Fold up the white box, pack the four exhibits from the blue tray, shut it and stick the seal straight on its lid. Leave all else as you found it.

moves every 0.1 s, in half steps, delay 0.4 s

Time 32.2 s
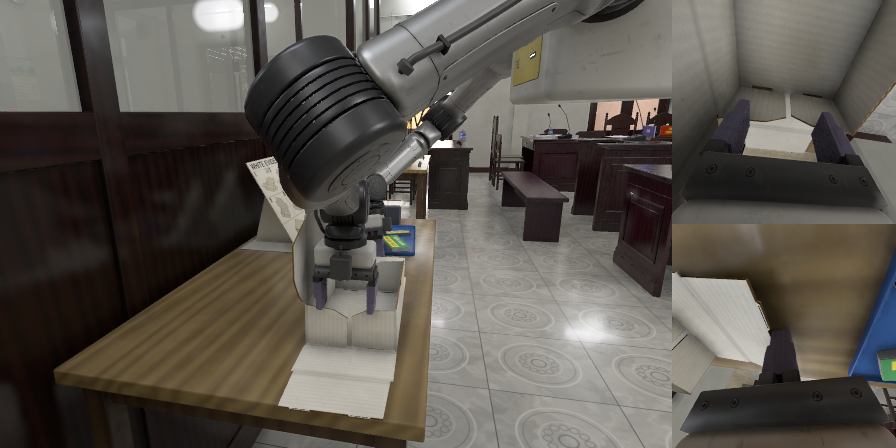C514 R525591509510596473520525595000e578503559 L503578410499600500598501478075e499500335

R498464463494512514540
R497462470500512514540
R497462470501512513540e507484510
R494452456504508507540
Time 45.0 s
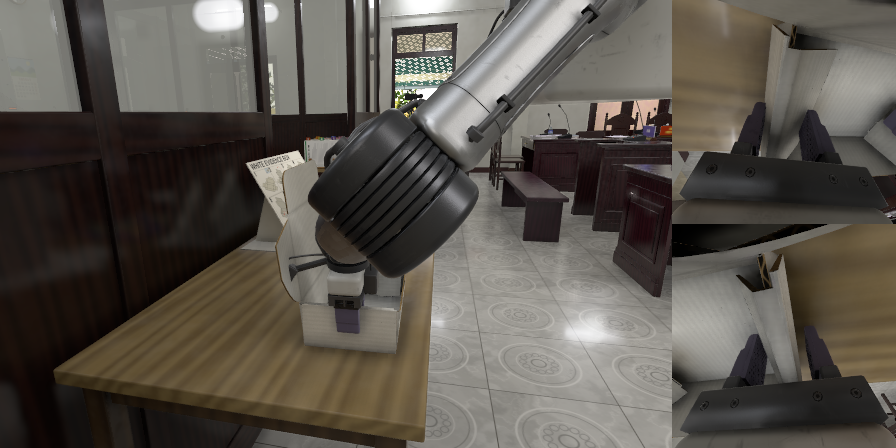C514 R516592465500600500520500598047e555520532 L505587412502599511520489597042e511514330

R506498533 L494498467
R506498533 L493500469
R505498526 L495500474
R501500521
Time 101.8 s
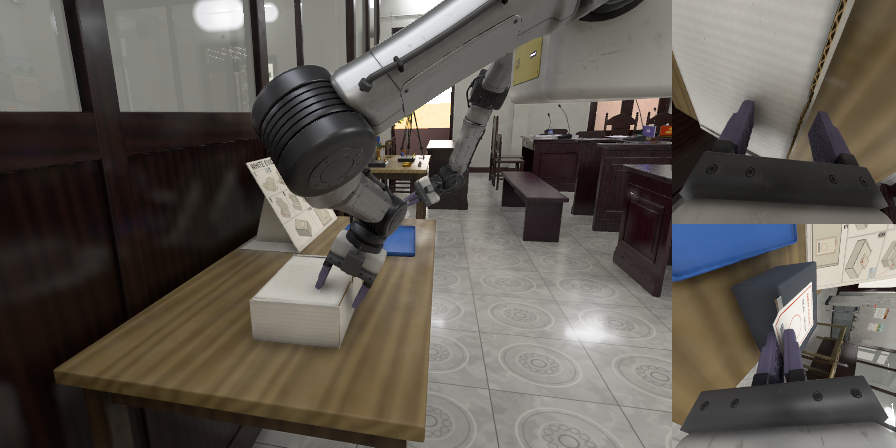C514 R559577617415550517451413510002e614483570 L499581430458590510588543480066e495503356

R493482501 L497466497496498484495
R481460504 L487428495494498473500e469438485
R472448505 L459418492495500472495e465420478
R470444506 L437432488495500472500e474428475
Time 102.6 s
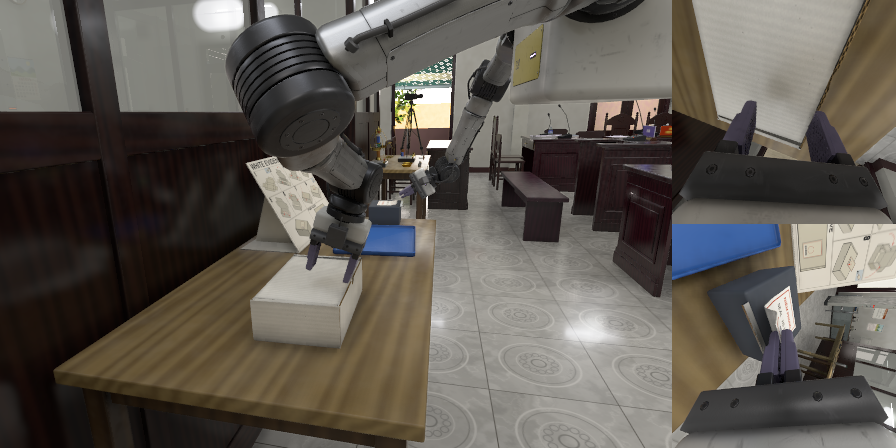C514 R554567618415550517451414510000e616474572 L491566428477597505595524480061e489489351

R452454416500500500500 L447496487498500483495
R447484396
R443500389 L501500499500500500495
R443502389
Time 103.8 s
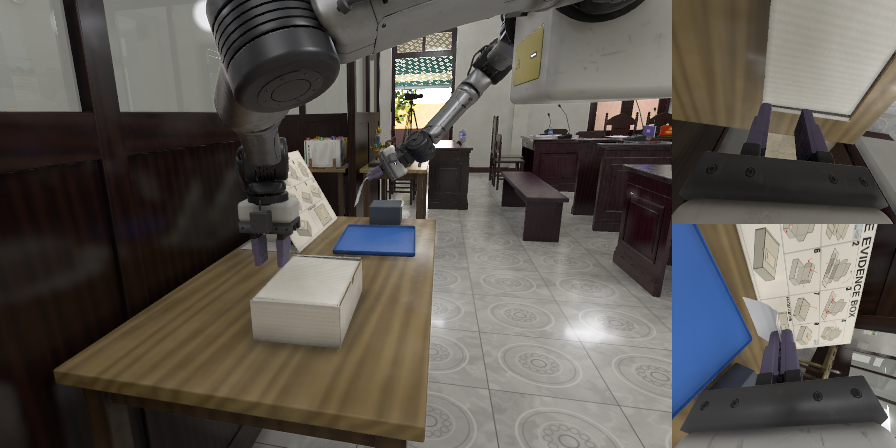C514 R520546566415550517451414510000e616466573 L470562423500600500598500479031e487482350

R446500389e427564483 L500500500500500500495
R450502388500502500500e426568476
R459502385e425570469 L501500499500500500495
R466502381e425568463
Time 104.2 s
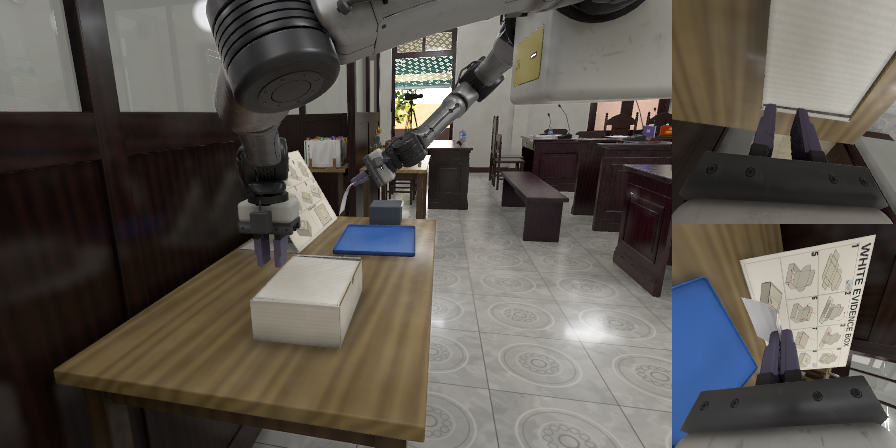C514 R509547545416551518450414510000e608476573 L471562423500600500598500479021e487482351

R474504379e425568455 L500500500500500500497
R480502379e428568447
R483502379e429570438 L500500500500500500497
R486504379e429568430
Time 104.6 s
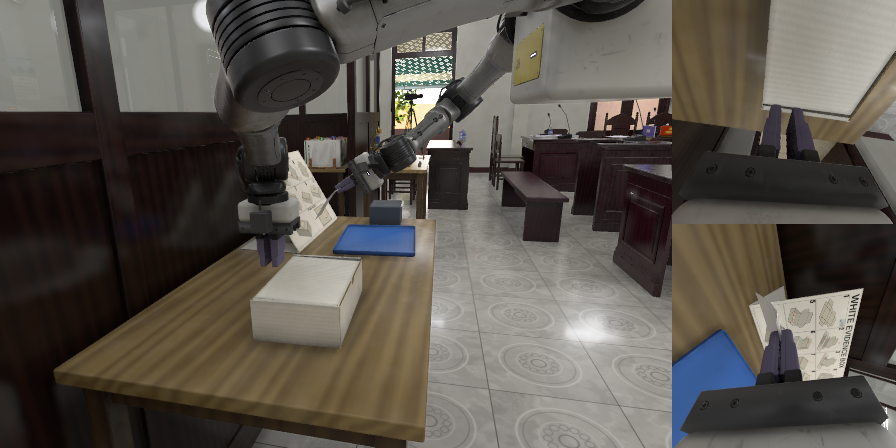C514 R498547517416551518450414510000e587494566 L471562423500600500598500479011e487482350

R486502379e431564420
R484502378e434560411
R484504378e435554404
R484504378e438548399
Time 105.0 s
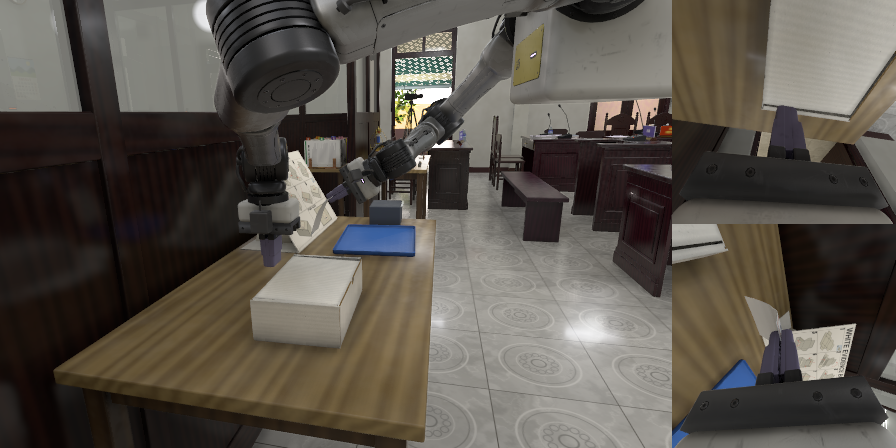C514 R494548490416551518450414510000e571509552 L471562423500600500598500479000e487482351

R484502378e444542393
R485502388e454534398
R492500430e472518435
R498500477e491506478
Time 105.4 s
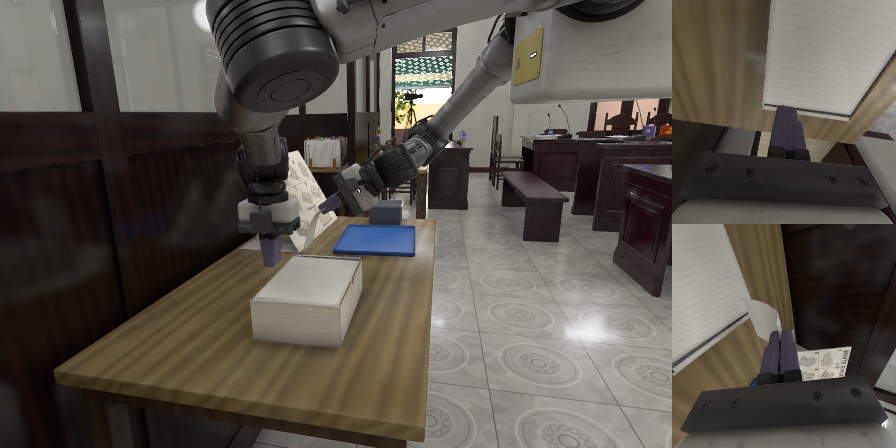C514 R490548463416551518451414510000e557521532 L471562423500600500598500479000e487482351

Re499500499
R500500503499500501500
hold
hold
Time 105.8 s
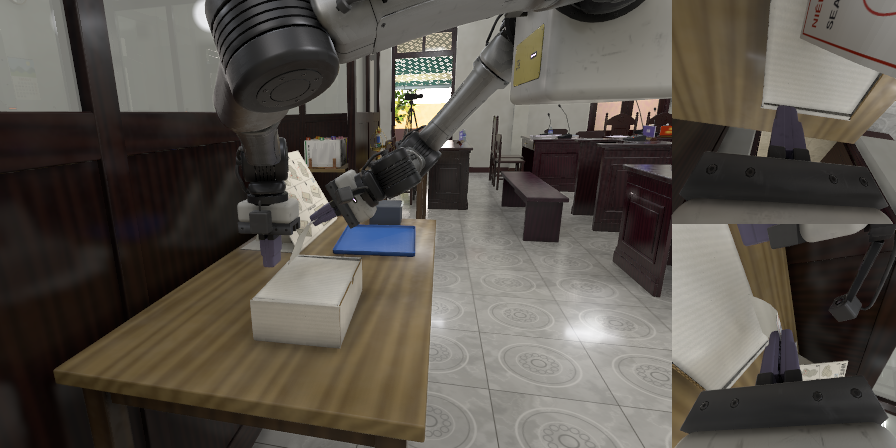C514 R488548447416551519451414510000e550526517 L471562423500600500598500479000e487482350

R487506504
R476512503
R474518502
R484524501 L501500507500500500513
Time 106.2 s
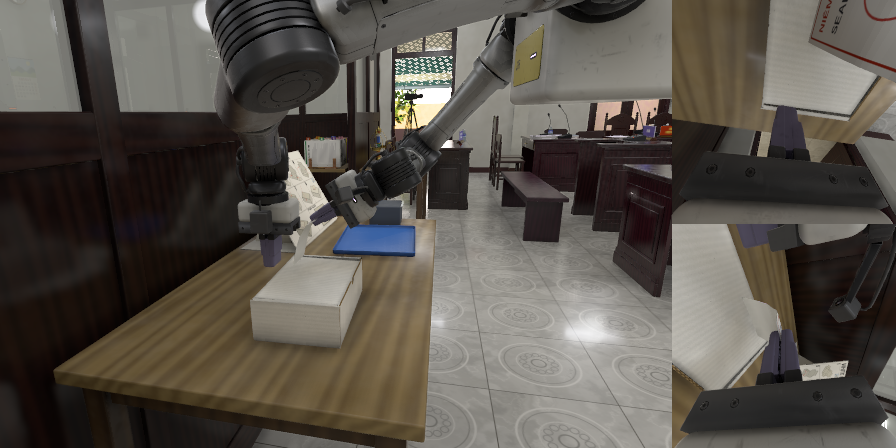C514 R488548447415550518451413511000e550526517 L471562423500600500598500479000e487482350

R496524501 L511504541501500501500
R504522502 L523510580501500504500e495512568
R526522498 L529518596e497516588
R547530492 L529526593501500504500
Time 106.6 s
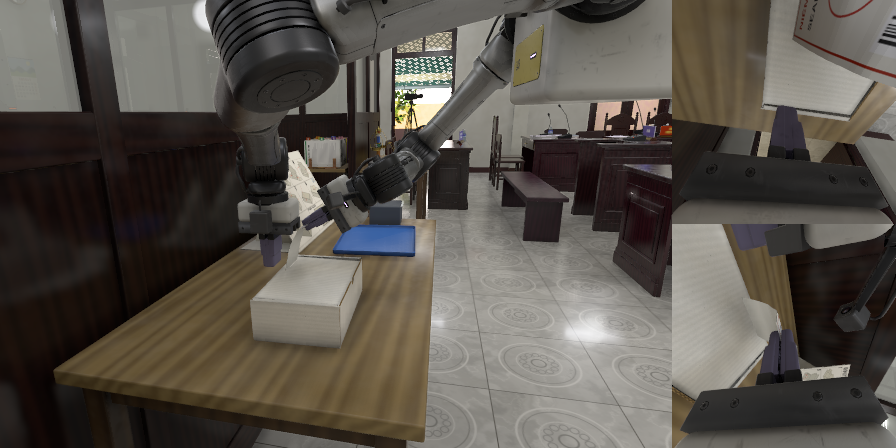C514 R484552448415550518451413511000e550526517 L471562424500600500598500479000e487482351

R557546482500498500500 L529548575
R559562467e530526485 L529558566504500504500
R543568482e526520490 L517542533503498503500
R530562477e520518487 L505510523
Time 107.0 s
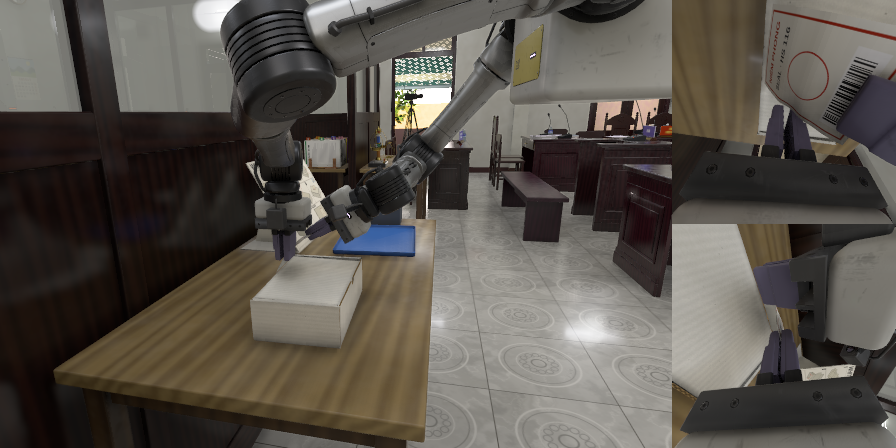C514 R488558450416550521452413511000e553528517 L476567440497600499598503479013e487486367

R516538477 L498506513
R508516482497490497513 L498512513501498499500
L501512510499498490500
L503512509498498483500
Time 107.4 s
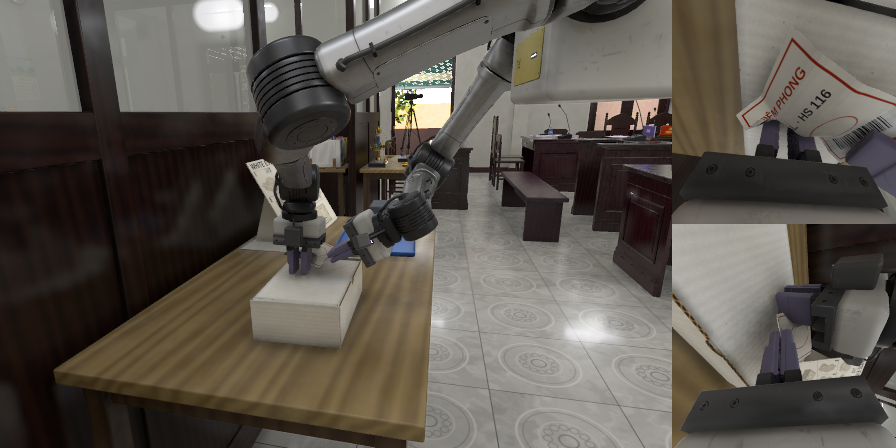C514 R497571447416549523453413511001e559533514 L480576447495600500597505478013e490493374

L506512503498498486500
R500500500
hold
hold
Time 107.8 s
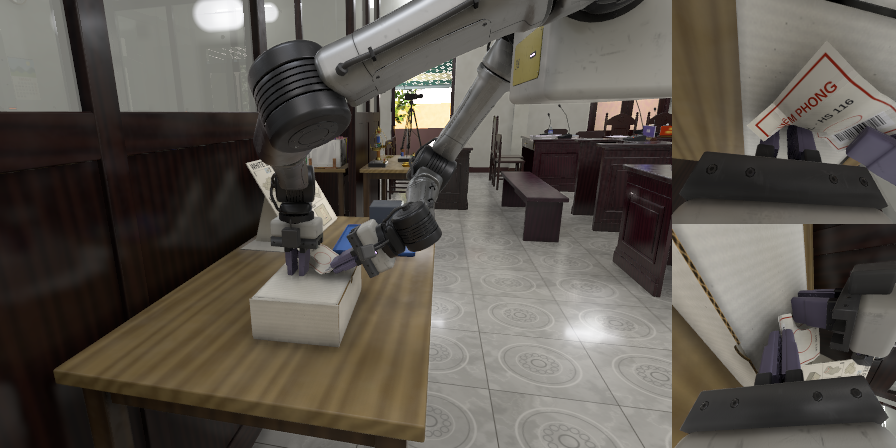C514 R498573445415549520452413510011e560534513 L479577449501600500598499478013e491494377

hold
hold
hold
hold
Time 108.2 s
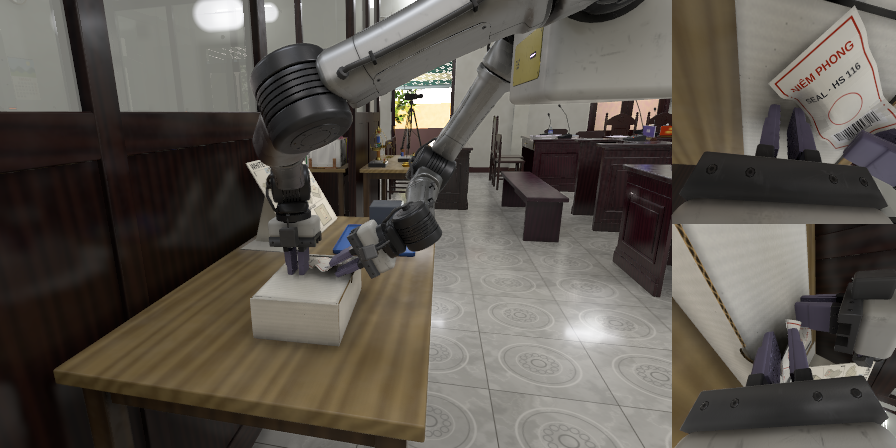C514 R498573445415550518451413510013e560534513 L479577449503600499598496479013e491495377

R504500502
hold
R504500502
hold
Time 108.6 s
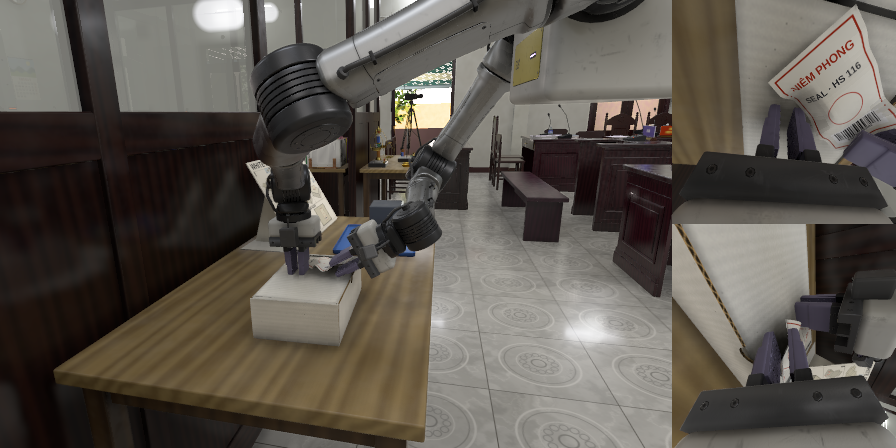C514 R498573445415550518451413510013e560534513 L479577449503600499598497479013e491495377

hold
R520490498 L504502499
R538478494 L510496496500498500500
R544470492 L541494489503498509500
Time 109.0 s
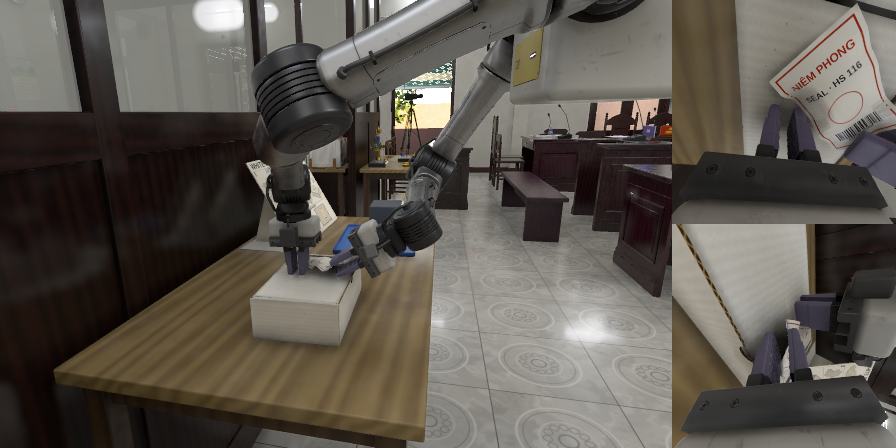C514 R498573445415550518451413510013e560534514 L479577449503600499598497479013e491495377

R536464491 L569496483504500516500e494490470
R524460494 L550506486502500511500
R517456501500500500540 L516516496
R508458514500500500540e494490517 L500514503499500490500
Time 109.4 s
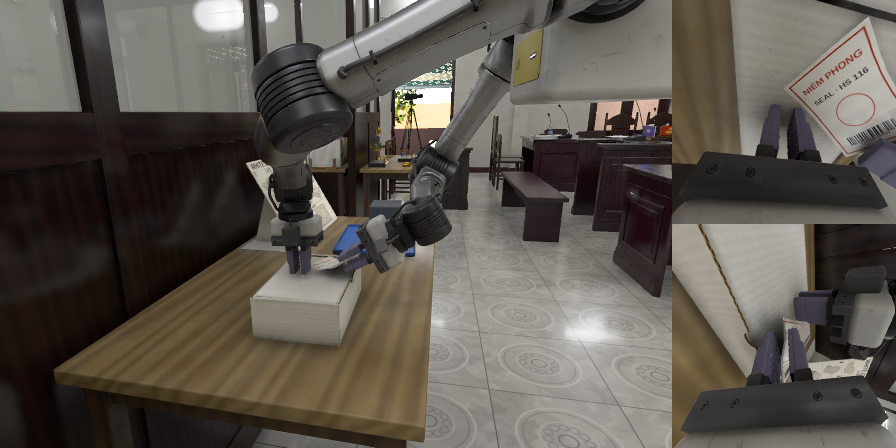C514 R505568444415550518451413510013e562535514 L483576448501600500598499479013e490494375

R506464527500500500540e496484528 L499508501496500481500
R506478541500500500540e506484538 L500500500
R507488548500500500540e513484546 L506492497
R505494550e515482546 L527492494501500507500
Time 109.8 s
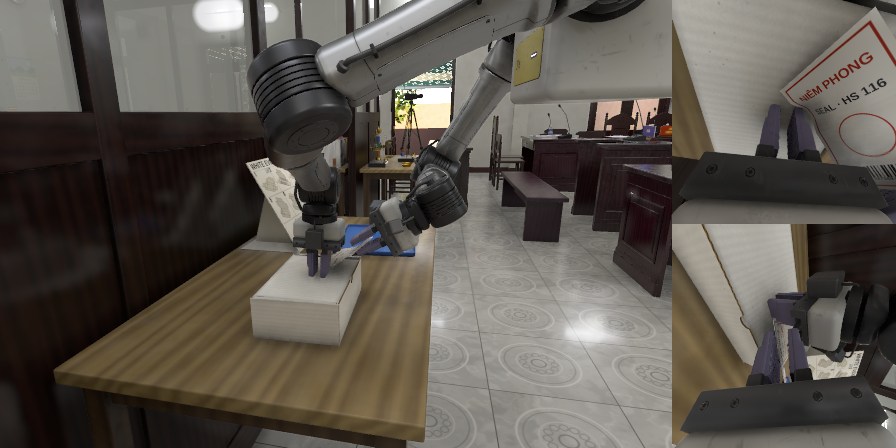C514 R509559444415550518451414510013e562534516 L490577447498600501598502479013e490494373

R503496550e517478547 L546496490504500516500
R504498551e518478546 L536508494504500513500
R504498551e520478545 L513518499500500503500
R502498552e520476545 L500514500497500491500
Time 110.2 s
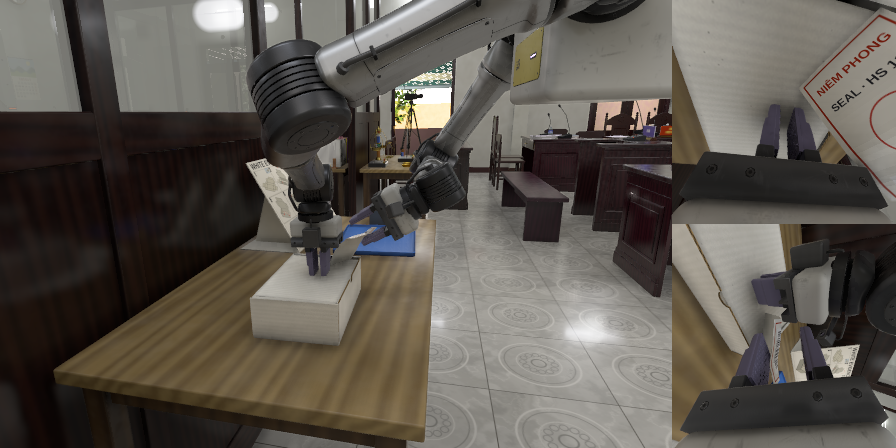C514 R510556454415550518451414510047e564530526 L492576446501600500598499479013e490494373

R502498552e521474543 L497498497496500484500
R505498553e523474542 L498456486498500489500
R505498550e523472542 L497408470499500496540
R503498547 L491400437501500501540
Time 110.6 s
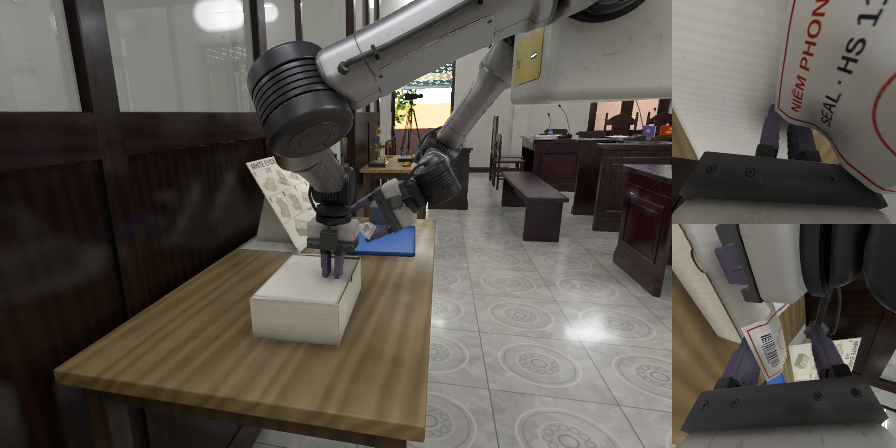C514 R511555465415550518451414510060e569525536 L497577445498600501598502479012e491495372

R503498550 L488424408500500503540
R507498548 L486452385500500503540
R507498546 L484470378501500501540e514458377
R502500528 L485478372500500500533
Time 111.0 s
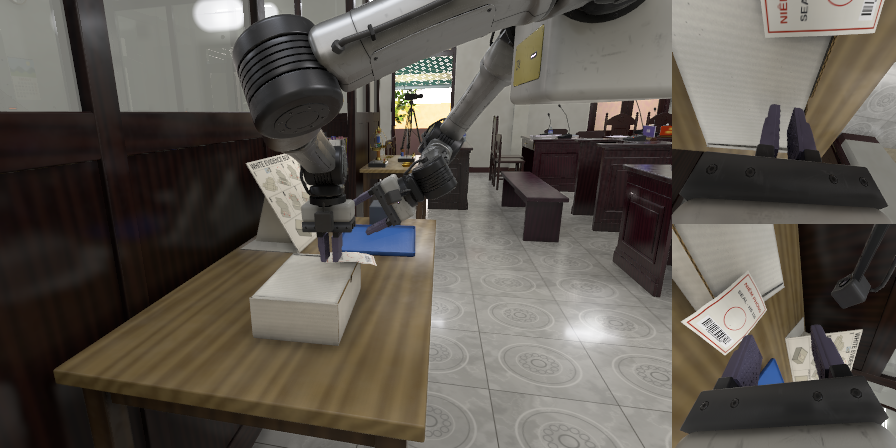C514 R512555476415550518451413510060e574519545 L496562438502600500598498479013e487486363

L484480381499500501500
L491488423
L498496474
hold
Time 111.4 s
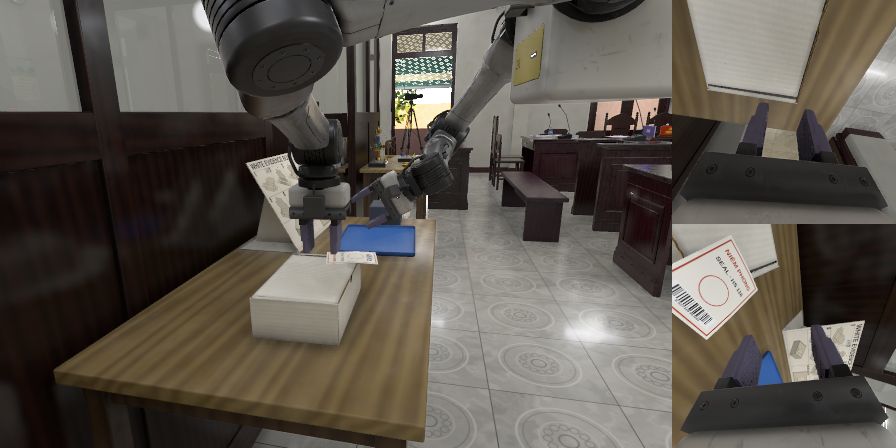C514 R513554486415550518451414510060e579513552 L492554413501600501598499479045e489477337

R500500503
hold
hold
hold
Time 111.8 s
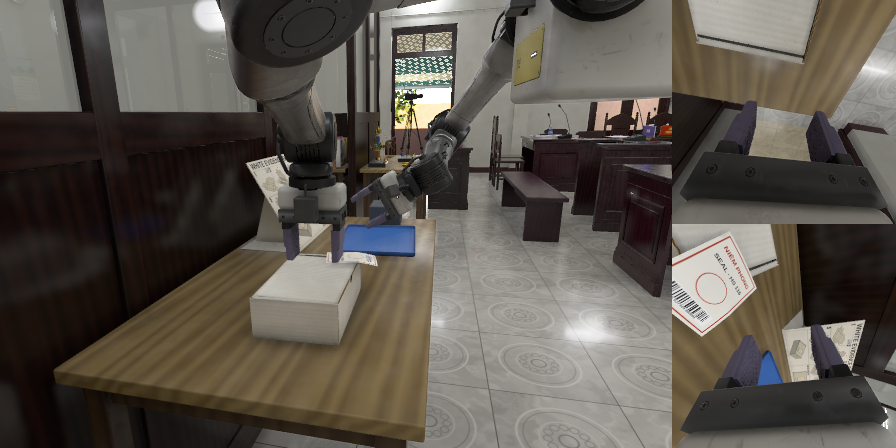C514 R513554486415550518451414510060e579513552 L491552403500600500598500479060e493474327

hold
hold
R499500499
hold
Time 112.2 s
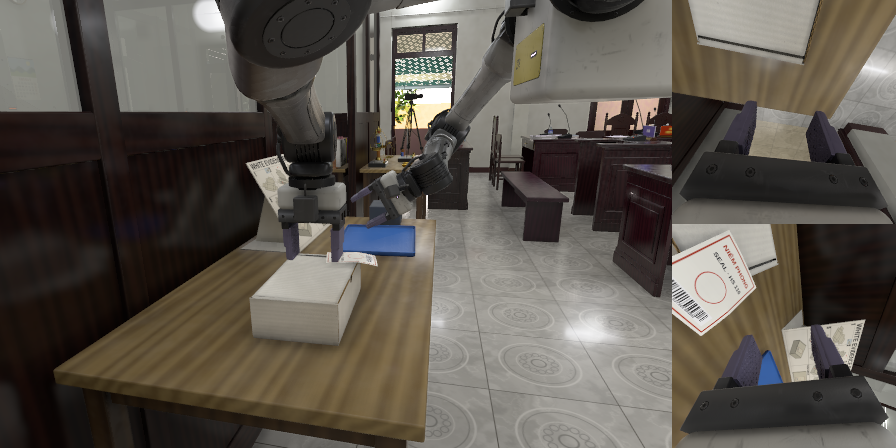C514 R513554486415550518451414510060e579513552 L491552403500600500598500479060e493474328

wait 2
R536514477494492508476
R571532456491484517500e538526491
R577554445489482518500e539534483
R557572447488480519500e531538474
R527586453489480521500e517540468
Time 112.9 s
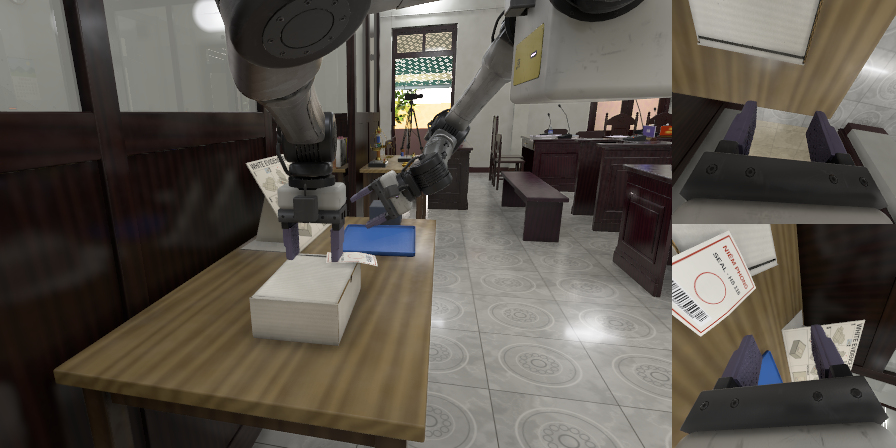C514 R513554485415549517452413510060e581514552 L491552403500600500598500479060e493474328

R508588462489482518500e504538463
R501556477494488511500
R500520494
hold
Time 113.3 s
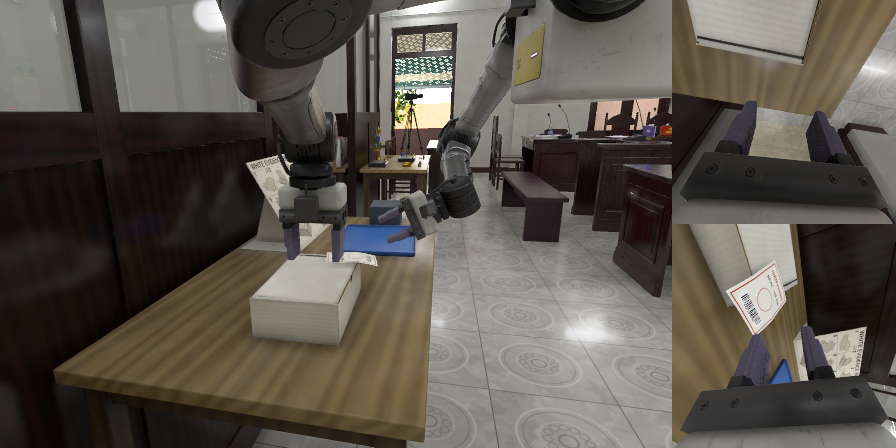C514 R527568474407537501463408512036e587522546 L491552403500600500598500479060e493474328

hold
hold
hold
hold
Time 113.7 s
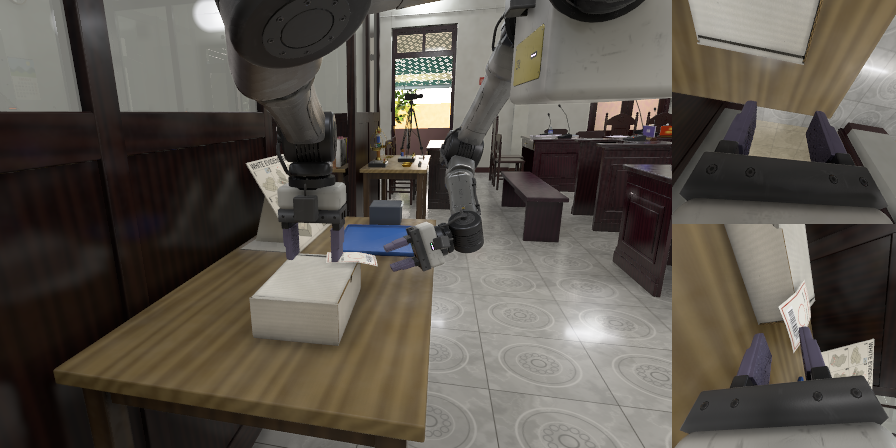C514 R527578470405530493469406512036e587525543 L491552403500600500598500479060e493474328

R499498501
hold
hold
hold
R482500501506502500500
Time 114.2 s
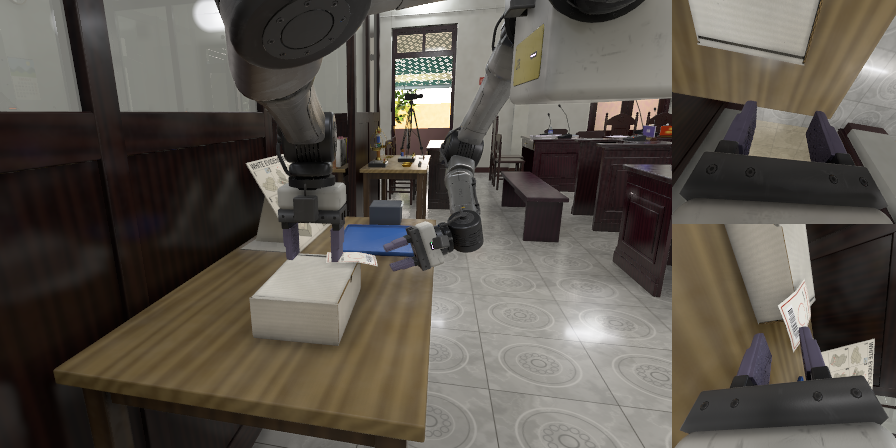C514 R527578470405531493469406512036e587525543 L491552403500600500598500479060e493474328

R462502500513504499500
R452502501514504500500
R456502500514502500500
R476500501508502500500
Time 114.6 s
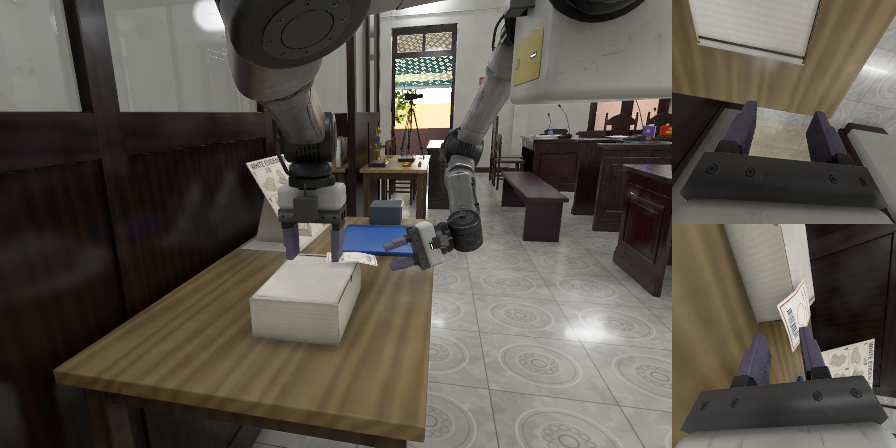C514 R526577470405531494469406511036e586525543 L491553403500600500598500479060e493474328

hold
hold
R500500500500500500495
hold
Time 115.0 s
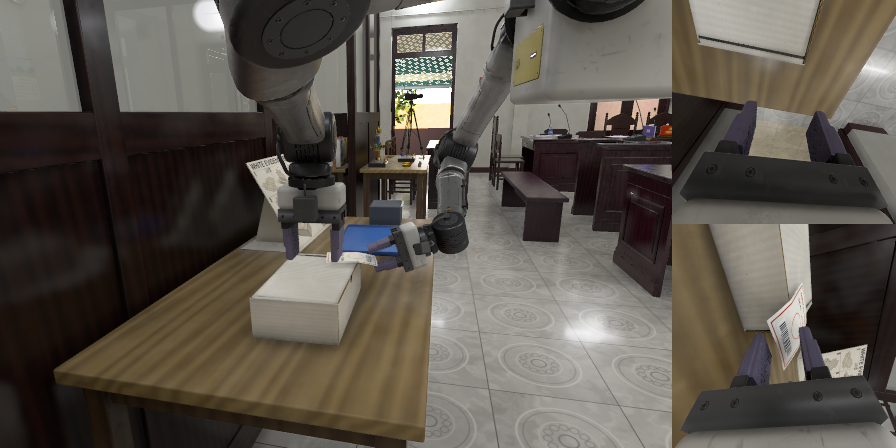C514 R517578470405531499469405503036e582526540 L491552403500600500598500479060e493474328

hold
hold
R500500500500500500495
R500500500500500500495
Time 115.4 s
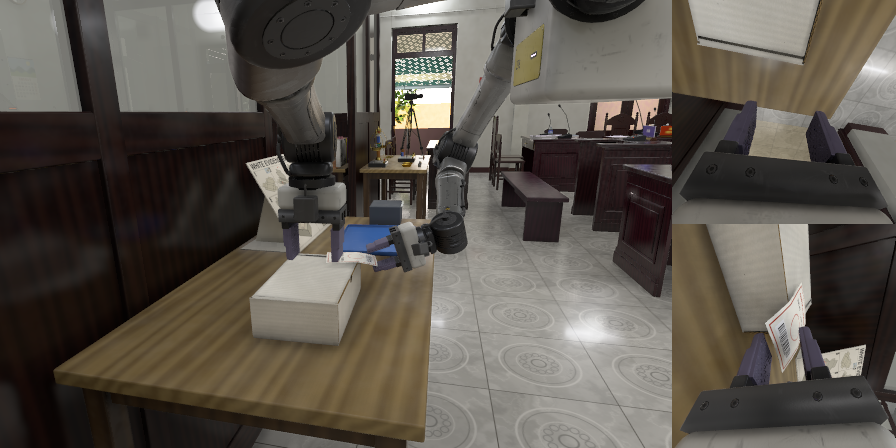C514 R517578470405531500469405503036e582526540 L491552403500600500598500479060e493474328

R500500500500500500495
R500500500500500500495
R500500500500500500495
R500500500500500500495
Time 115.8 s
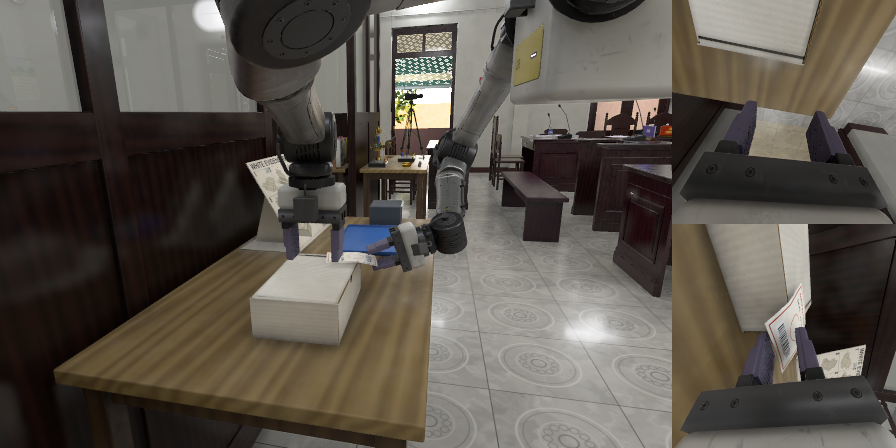C514 R517578470405531500469405503026e582526540 L491552403500600500598500479060e493474328

R500500500500500500495
R500500500500500500495
R500500500500500500496
R500500500500500500497
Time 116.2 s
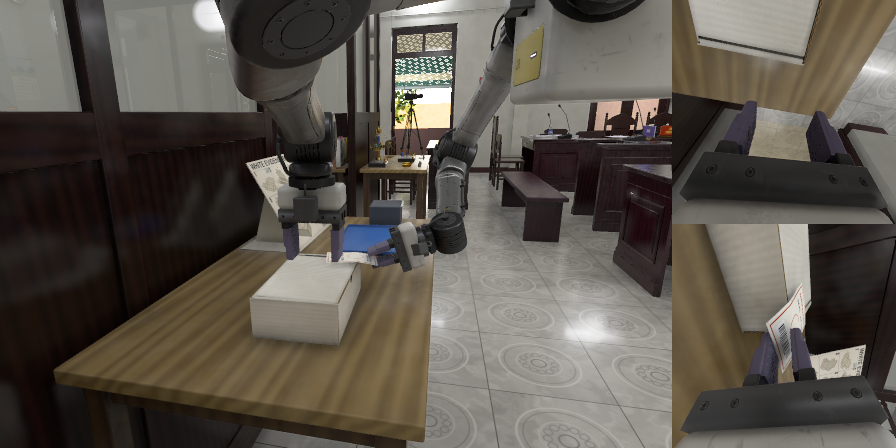C514 R517578470405531500469405503016e582526540 L491552403500600500598500479060e493474328

R500500500500500500497
hold
hold
hold
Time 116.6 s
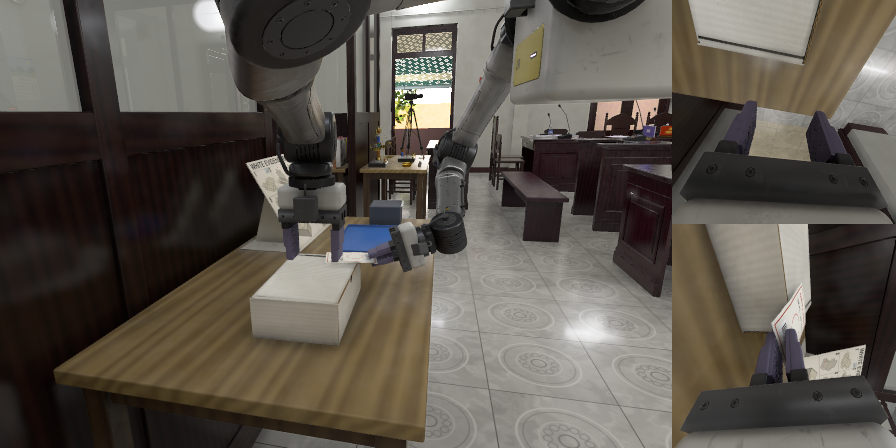C514 R517578470405531500469405503005e582526540 L491552403500600500598500479060e493474328

R493480501500500494500e487486509 L479510522500500500460
R483458502500500489500 L459518544500500500460
R476446506500500486500 L447520555501500501460
R476446503500500486500 L450522552501500501460
R472438499 L455522548500500500460
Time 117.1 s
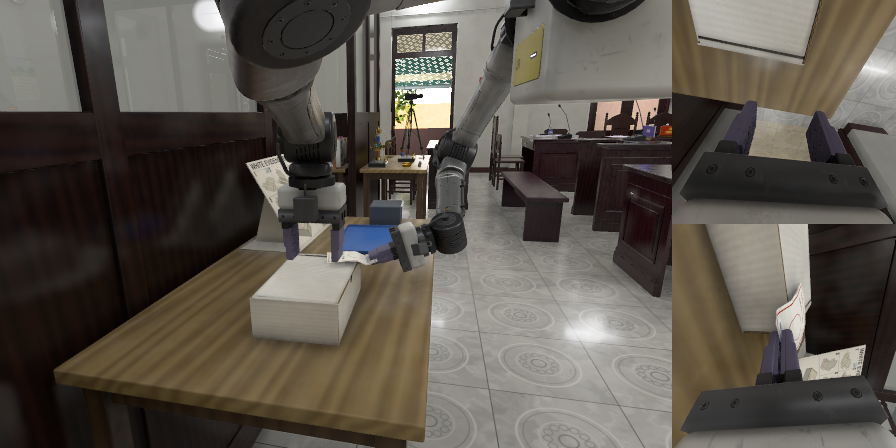C514 R517577470405531500469405503000e581525541 L491553403500600500598500479060e492475329

R462428500e468472516 L453520549500500500464e487510559
R459422503501502499500e463472513 L450520549e488510560
R460422499500506497500e462478503 L453520547
R460442477500510494500 L474512527
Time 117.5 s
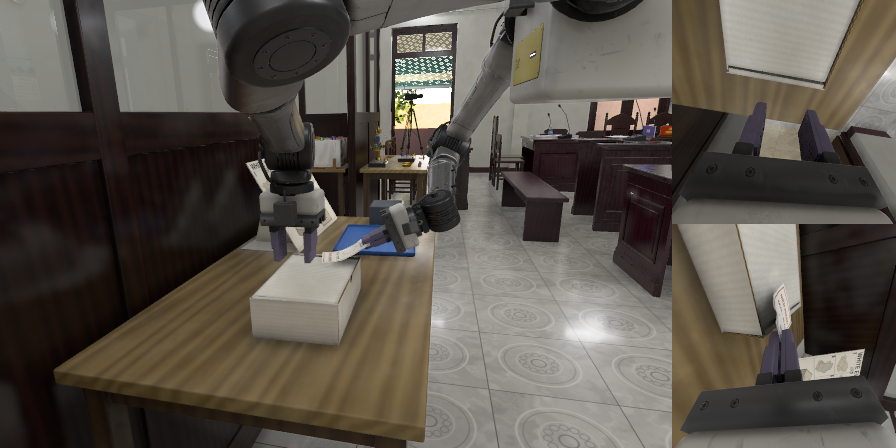C514 R513567471408540500460408503000e578521544 L481557413500600500598500479036e489477339

R455466455500514492500 L493504510
R451488433500516492500
R453502429502516493500
R454508431502516493500e439528409
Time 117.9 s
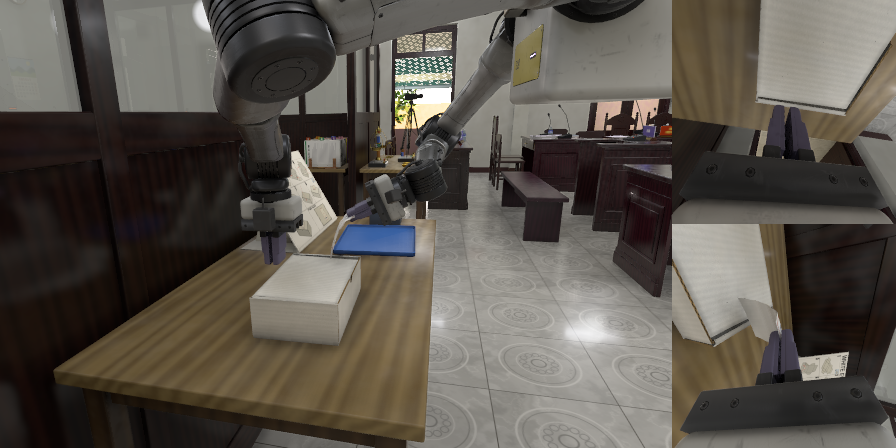C514 R504549470409542503458409504000e567516545 L470562425500600500598500479000e486481353

R457508436502514493500
R472504458502508496500
hold
R501500501
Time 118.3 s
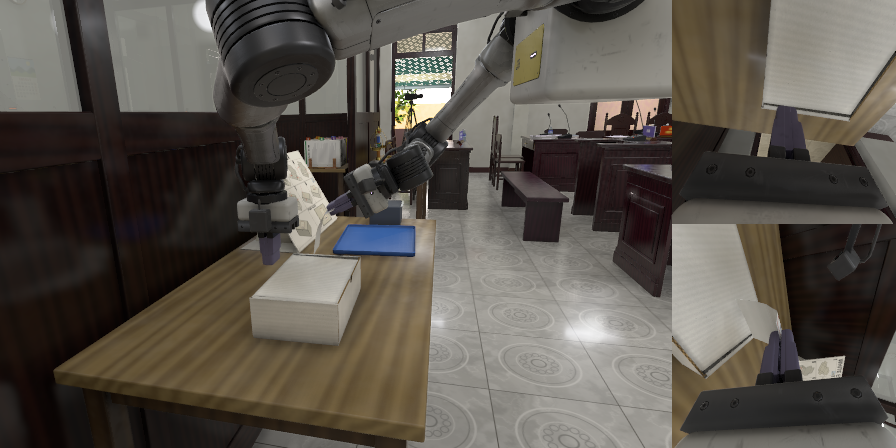C514 R493547457413548513453412508000e554523527 L470562425500600500598500479000e486481353

hold
R500502500 L499500499500500500513
R503518500
R507534502500502500500
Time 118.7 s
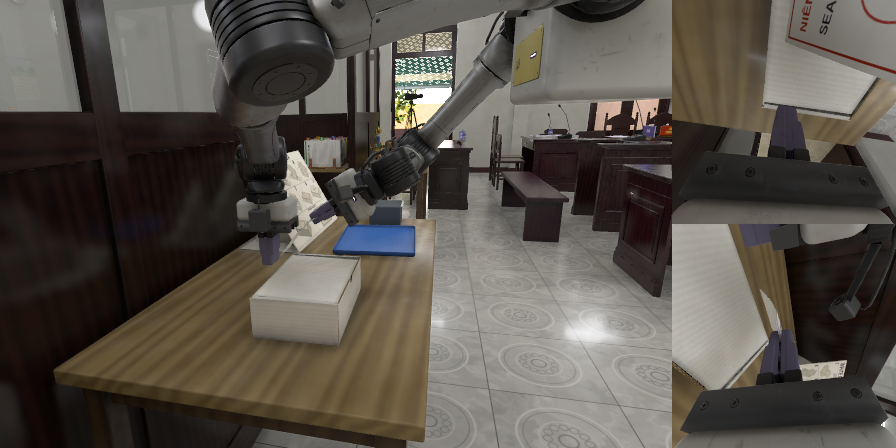C514 R488548450415550518451413510000e550524520 L470562425500600500598500479000e486481353

R506538500
R504538499500502500500
R501530499
R503524500
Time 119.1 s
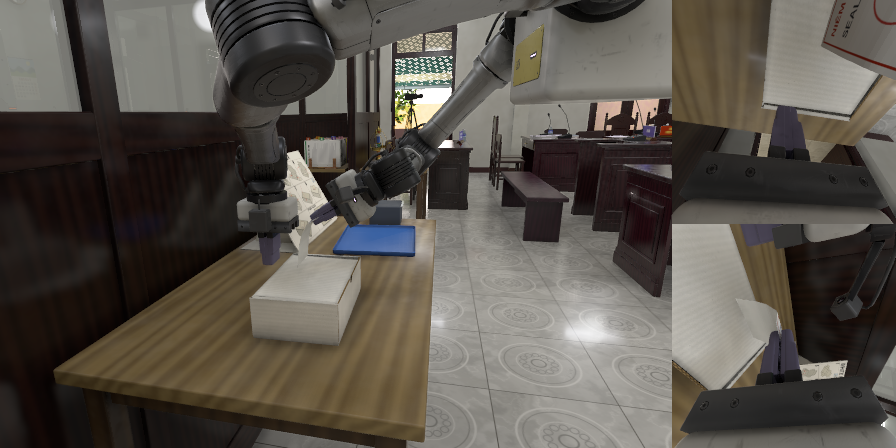C514 R489551450415550518451413510000e551526519 L470562425500600500598500479000e486481353

R514524498
R527530494 L503500506
R531538493e516512493 L513504543
R530548494e516512493 L523510583500500503500
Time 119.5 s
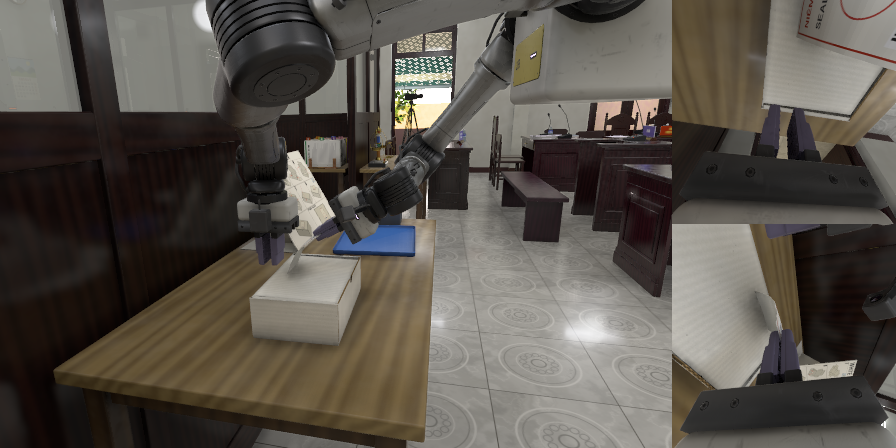C514 R489558449416550520451413510000e553528518 L470562425500600500598500479013e486481353

R521548499 L529512604501500504500
R516544499 L531520597501500504500
R507526496 L530548573501500504500
L525568548501500504500
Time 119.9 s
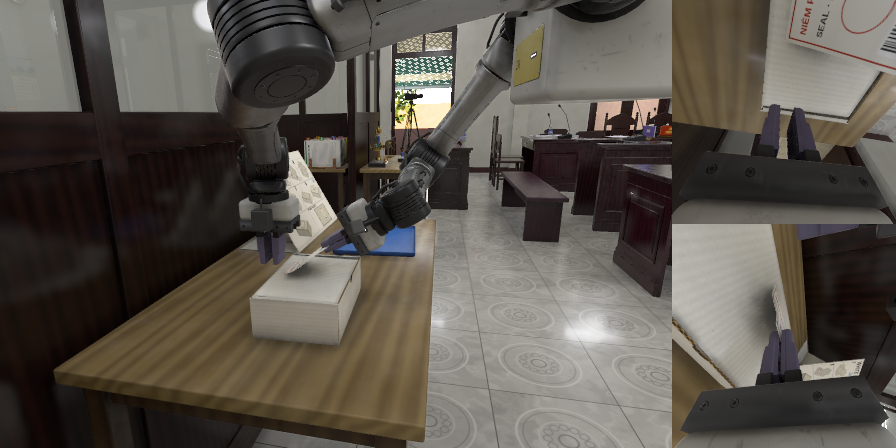C514 R495565448415550519451413511000e557531517 L472563431500600500598500479013e486483361

L516550523
L503518506
R499500499
hold
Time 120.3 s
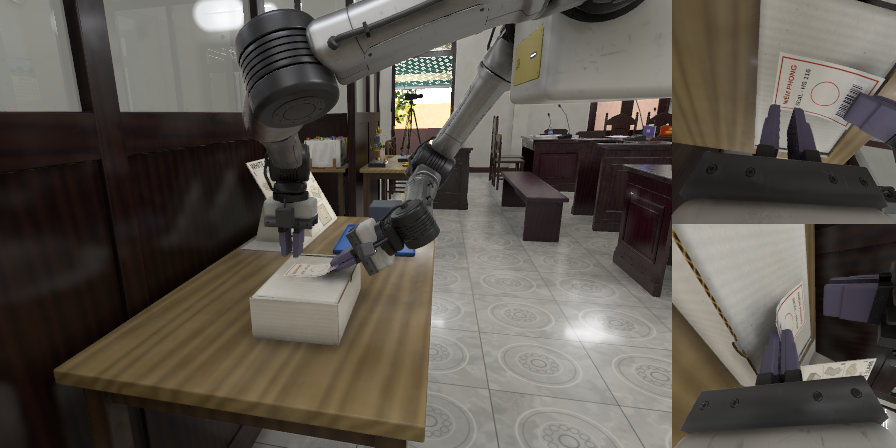C514 R497573448416550520451413511000e559533515 L478570450497600501598503479013e489491377

hold
hold
hold
R500500500
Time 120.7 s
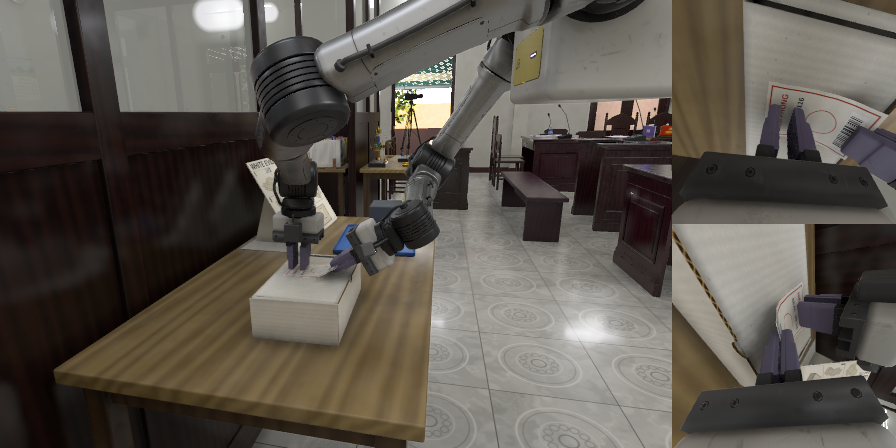C514 R497573448416550519451413511000e559533515 L479575452496600501598504479013e490492378

hold
hold
L500512500
R500500500500500500514 L500524500e504508510
